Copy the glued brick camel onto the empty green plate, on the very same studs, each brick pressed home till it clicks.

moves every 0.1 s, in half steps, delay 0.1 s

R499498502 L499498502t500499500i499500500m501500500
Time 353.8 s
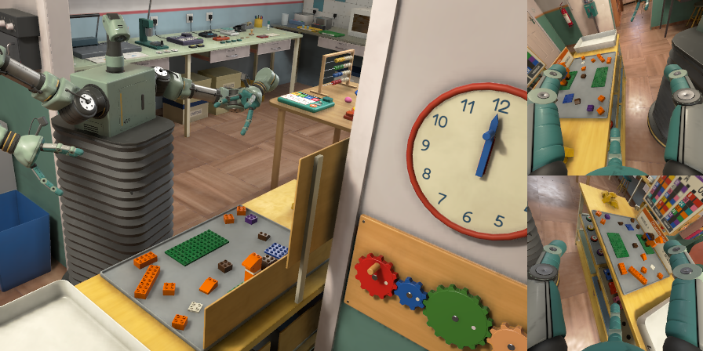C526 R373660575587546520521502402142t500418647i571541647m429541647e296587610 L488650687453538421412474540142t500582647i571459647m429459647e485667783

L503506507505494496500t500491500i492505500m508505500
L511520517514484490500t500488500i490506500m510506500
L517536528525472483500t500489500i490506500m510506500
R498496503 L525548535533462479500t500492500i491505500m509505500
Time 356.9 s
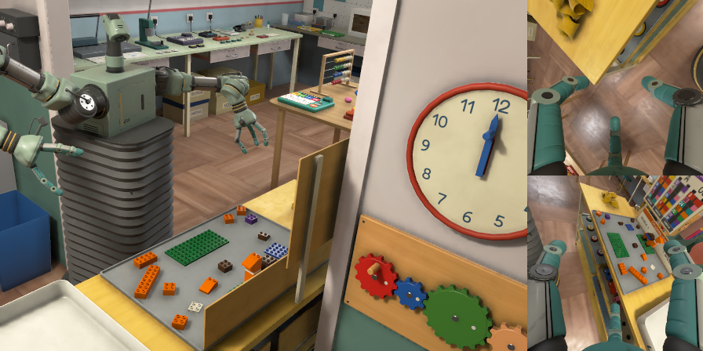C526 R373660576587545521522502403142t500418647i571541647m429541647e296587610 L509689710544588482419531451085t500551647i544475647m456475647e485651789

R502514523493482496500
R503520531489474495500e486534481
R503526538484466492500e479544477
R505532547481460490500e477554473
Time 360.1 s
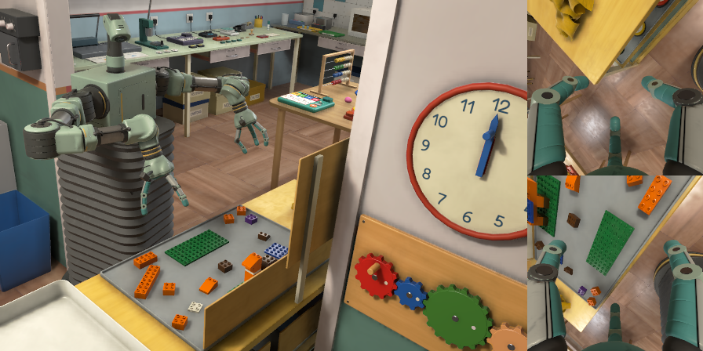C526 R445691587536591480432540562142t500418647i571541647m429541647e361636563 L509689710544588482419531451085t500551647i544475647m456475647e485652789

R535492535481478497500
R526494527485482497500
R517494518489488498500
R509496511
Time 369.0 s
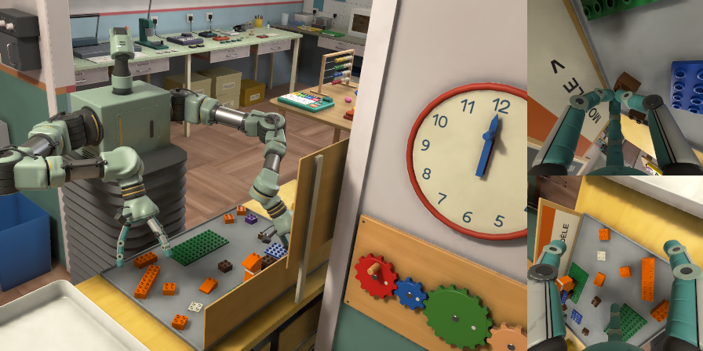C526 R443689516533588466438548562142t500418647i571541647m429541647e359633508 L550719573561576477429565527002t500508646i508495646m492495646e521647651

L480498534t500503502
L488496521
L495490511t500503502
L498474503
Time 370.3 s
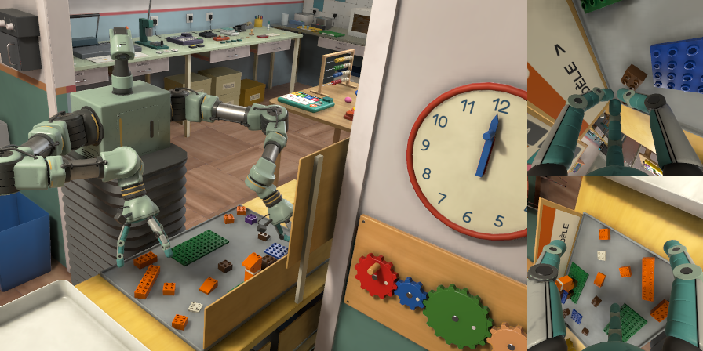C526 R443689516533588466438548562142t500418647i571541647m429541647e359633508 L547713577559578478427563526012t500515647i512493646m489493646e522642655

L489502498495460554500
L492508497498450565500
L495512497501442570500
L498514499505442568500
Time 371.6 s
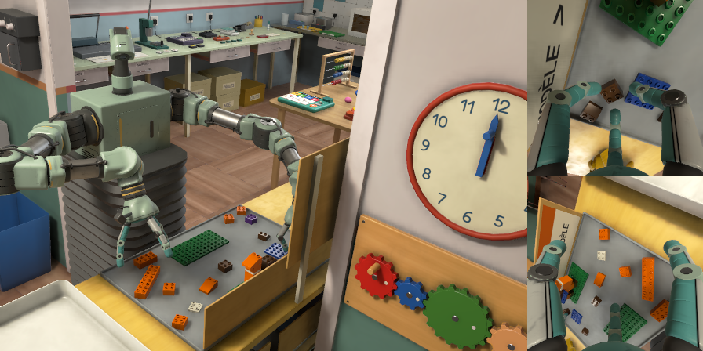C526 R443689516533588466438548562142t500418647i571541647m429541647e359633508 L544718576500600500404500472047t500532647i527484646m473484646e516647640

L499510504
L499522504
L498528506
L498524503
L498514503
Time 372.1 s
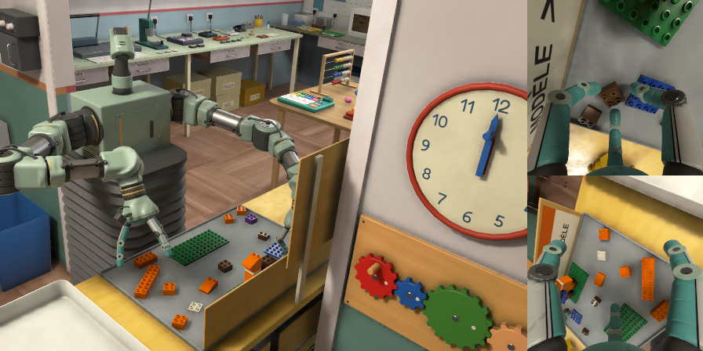C526 R443689516533588466438548562142t500418647i571541647m429541647e359633508 L545721576500600500404500472047t500532647i527484646m473484646e516649640

hold
hold
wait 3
L497496505
hold
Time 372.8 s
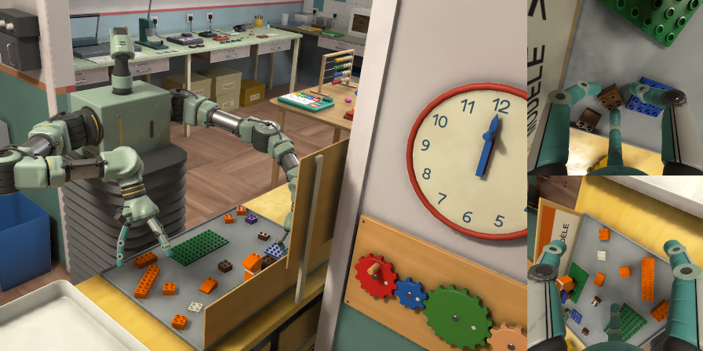C526 R443689516533588466438548562142t500418647i571541647m429541647e359633508 L544723576500600500404500472047t500532647i527484646m473484646e516650640

hold
hold
L498498503t500496500i497502500m503502500
Lt500488500i490506500m510506500
hold
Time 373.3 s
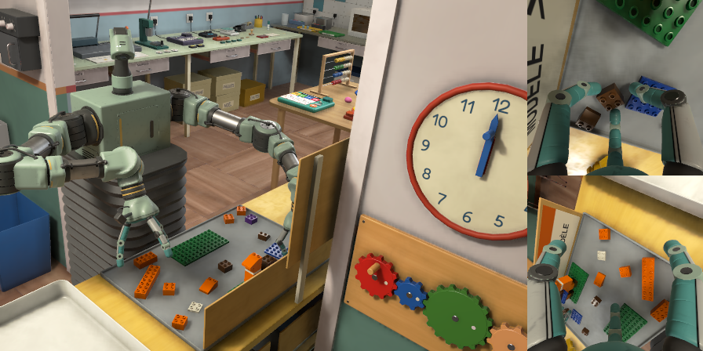C526 R443689516533588466438548562142t500418647i571541647m429541647e359633508 L544723576500600500404500472044t500530647i526485646m474485646e516650640

Lt500495498i494503498m506504498
Lt500492495i487507493m513507493
Lt500487493i479511488m521511488
Lt500487494i477511488m523510488
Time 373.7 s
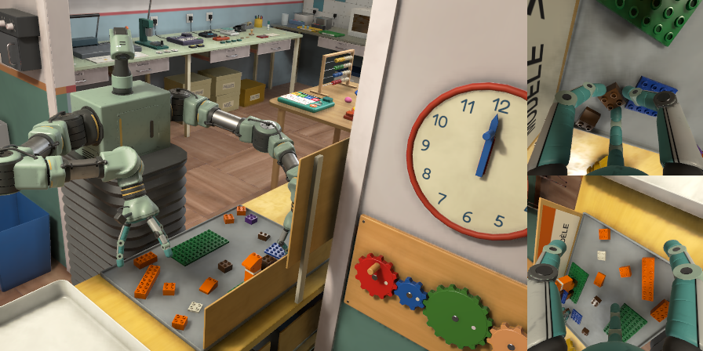C526 R443689516533588466438548562142t500418647i571541647m429541647e359633508 L544723576500600500404500472029t500520645i522490646m479491646e516650640

Li478509488
Lt500490495
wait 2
L497478505500498500500i478508489
L489458505500496500500
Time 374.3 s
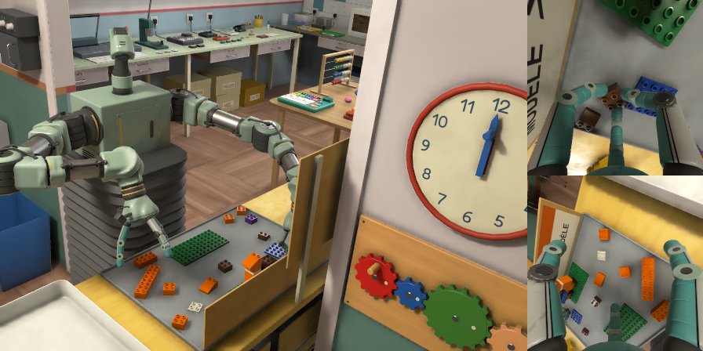C526 R443689516533588466438548562142t500418647i571541647m429541647e359633508 L544723576500600500404500472026t500517643i521491645m479492645e516650640

L462440511500490500500
L429440518500484500500
L395452524500478500500
Re503502499 L371468528500472500500e518494545
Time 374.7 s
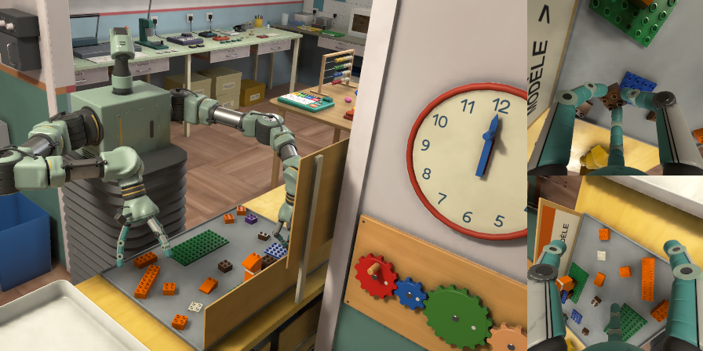C526 R443689516533588466438548562142t500418647i571541647m429541647e359633508 L535713578501600500407500464026t500517643i521491645m479492645e519644647

L359484529499468502500
L353494530499464502500
L353498530501462503500
L353500530501462503500i477508488m523508488
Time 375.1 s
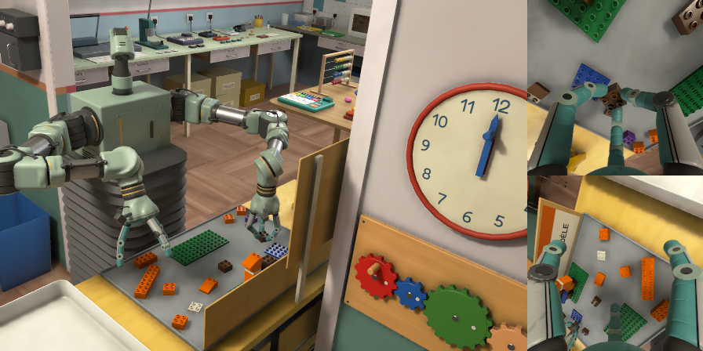C526 R443689516533588466438548562142t500418647i571541647m429541647e359633508 L514712582501600499414500449026t500517643i521491645m479492645e521645652

L353502530501464503500
L356502529499466502500
L367504527500470500500
L381506524500476500500
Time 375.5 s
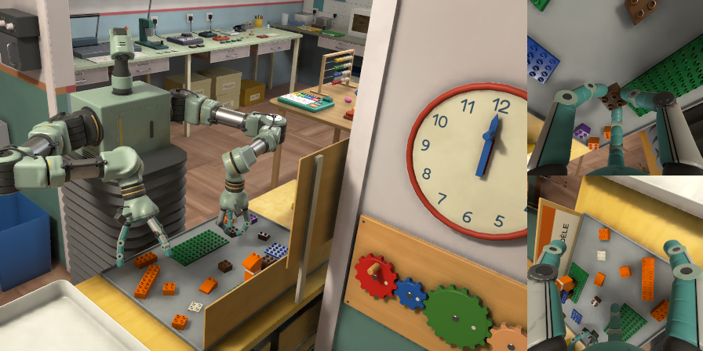C526 R443689516533588466438548562142t500418647i571541647m429541647e359633508 L487712587500600499427500431026t500517643i521491645m479492645e520649650

L406510519502484501500e485532468
L435514515502490501500
L463516509
L485516505501498498500
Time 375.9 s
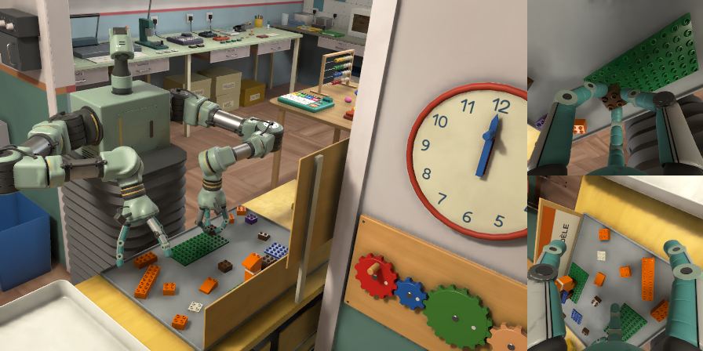C526 R443689516533588466438548562142t500418647i571541647m429541647e359633508 L474715589500600500433500426026t500517643i521491645m479492645e517653645

L495514504i477507488m523507488
L499512502502500497500
hold
hold
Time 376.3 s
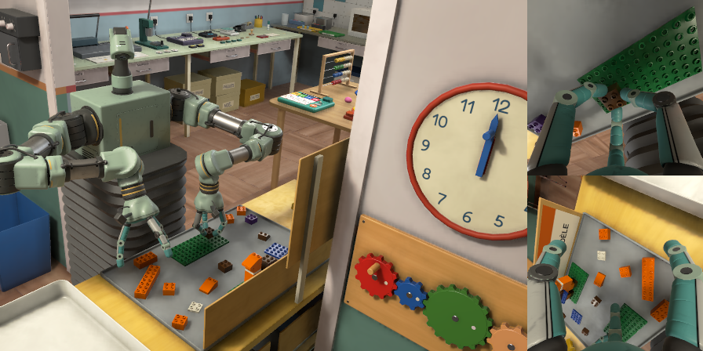C526 R443689516533588466438548562142t500418647i571541647m429541647e359633508 L474717589502600501433502426026t500517643i521491645m479491645e517655643

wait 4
L502498501
hold
hold
hold
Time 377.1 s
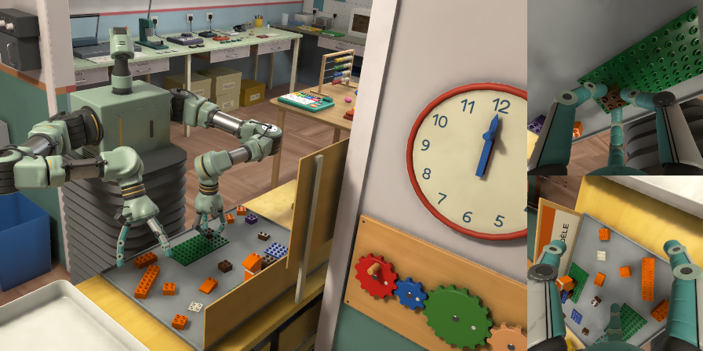C526 R443689516533588466438548562142t500418647i571541647m429541647e359633508 L474717589502600501433502426026t500517643i521491645m479491645e517654643

L498500503
L497502505500498500500t500491496i476506489m524507488
L497506505503498499500
L498510503
L499512502504500498500i476507488m524506488
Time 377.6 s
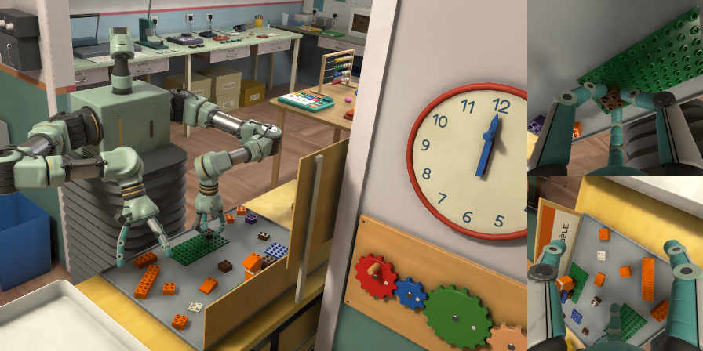C526 R443689516533588466438548562142t500418647i571541647m429541647e359633508 L474718589502600502433502425025t500517643i521490645m479491645e517655643

L499512502502500497500
L499512502502500497500
L499512502502500497500t500492496
L499512502
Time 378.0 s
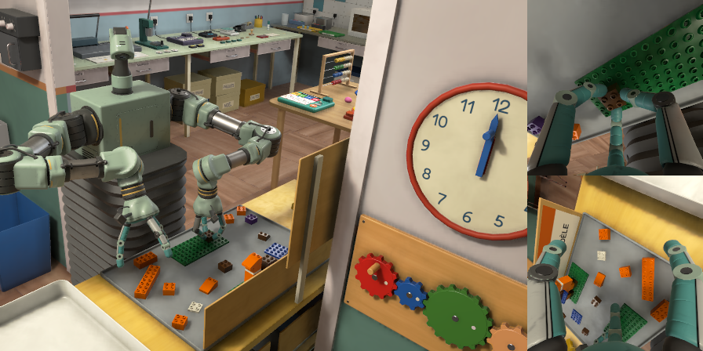C526 R443689516533588466438548562142t500418647i571541647m429541647e359633508 L474720589503600503434505425025t500516643i521490645m479491645e516656642

L499514502
hold
L501510503
hold
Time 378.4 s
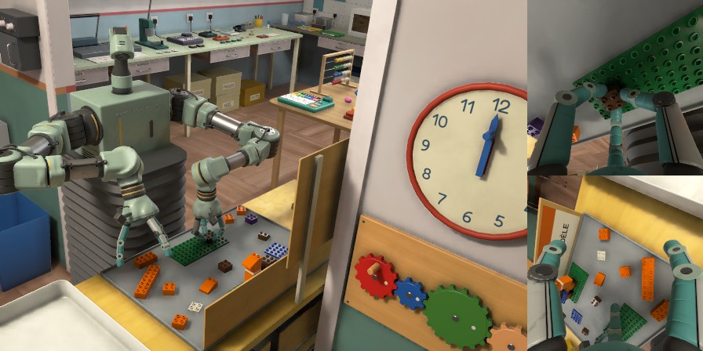C526 R443689516533588466438548562142t500418647i571541647m429541647e359633508 L473722589504600504434506425025t500516643i521490645m479490645e515656641

hold
L501504503t500496498i487504495m513504495
L501500503t500501500i500500501m501500500
L501498503t500502500i501499500m499499500
L501494503t500503500i502499500m498499500
L499478504t500503500i503498500m498498500
L502460501t500510501i507495500m494495500
L508440481t500518503i512491501m488491501
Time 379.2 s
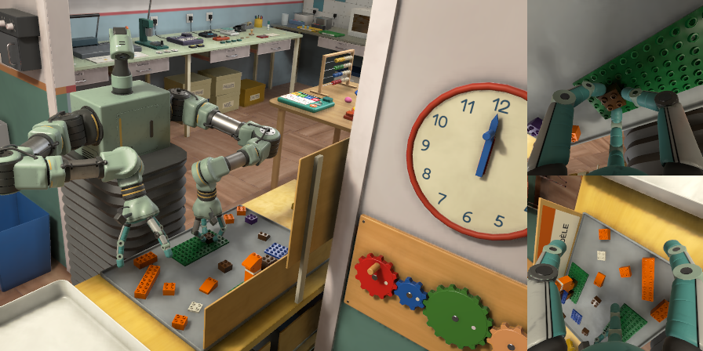C526 R443689516533588466438548562142t500418647i571541647m429541647e359633508 L474721589504600504434506425033t500520643i524489646m476489645e516655641

L519434457499502502500t500517503i510493501m490492501
L532446423498504503500t500511502i506495501
L544466397497506505500
L552488381495508504500t500502500e467492445
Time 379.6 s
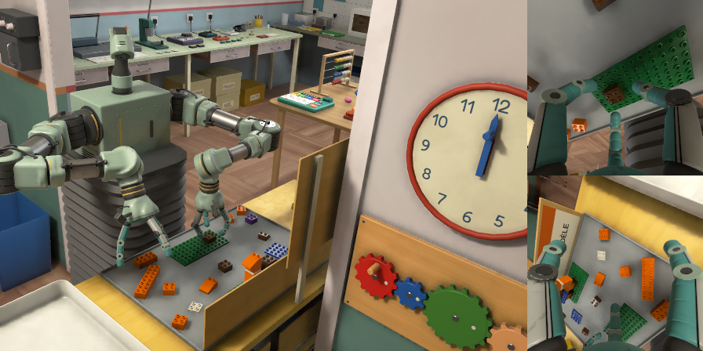C526 R443689516533588466438548562142t500418647i571541647m429541647e359633508 L477711581503600504433505426062t500539646i534481647m466481646e514647636

L553502379495508504500e458508436
L548516391495508504500t500501500e455516437
L542528408
L527536437496504502500
